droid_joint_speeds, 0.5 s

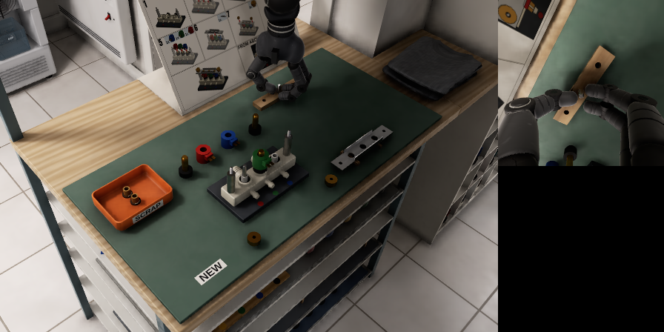R joints 111 29 -127 86 -68 19 -60, 877 -266 23, -1 -5 -100, -92 -40 3, 10, tips 0 -17 158, 15 16 160, -15 15 160. Torso joints 606. Base. Camera 297 534 785, 44 -54 -72, -75 -66 4

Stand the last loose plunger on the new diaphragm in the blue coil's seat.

[0.00, 0.00, 0.00, 0.00, 0.00, 0.00, 0.00, 1.00, 0.000, 0.013, 0.000, 0.000, -0.014, 0.000, 0.000, -0.008, -0.001, 0.000, 0.000, 0.000, 0.000]
